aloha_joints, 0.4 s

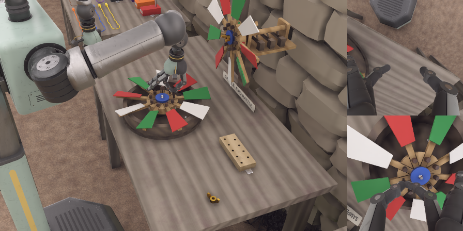R joints 105 9 -119 81 -65 22 11, 566 -35 128, -6 3 -100, -88 48 7, 0, tips 0 -8 145, 23 102 129, 0 6 146, -23 99 132. L joints 114 74 -119 136 -78 2 74, 361 322 142, 1 -6 -100, -24 97 -6, 65, tips 0 42 145, 23 -103 129, 0 -41 146, -23 -102 129. Torso joints 746. Base. Camera -104 -1148 1049, 40 66 -63, 86 -51 1
[1.991, 1.296, -2.081, 2.366, -1.360, 0.027, 1.285, 0.52, 0.000, 0.042, 0.145, 0.023, -0.103, 0.129, 0.000, -0.041, 0.146, -0.023, -0.102, 0.129, 1.826, 0.151, -2.076, 1.406, -1.132, 0.386, 0.195, 0.00, 0.000, -0.008, 0.145, 0.023, 0.102, 0.129, 0.000, 0.006, 0.146, -0.023, 0.099, 0.132, 0.746, 0.000, 0.000, 0.000]

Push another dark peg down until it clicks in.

[1.990, 1.294, -2.082, 2.365, -1.358, 0.026, 1.286, 0.52, 0.000, 0.042, 0.145, 0.023, -0.103, 0.129, 0.000, -0.041, 0.146, -0.023, -0.102, 0.130, 1.793, 0.117, -2.090, 1.348, -1.117, 0.382, 0.178, 0.00, 0.000, 0.024, 0.123, 0.023, 0.093, 0.137, 0.000, -0.037, 0.110, -0.023, 0.091, 0.139, 0.747, 0.000, 0.000, 0.000]
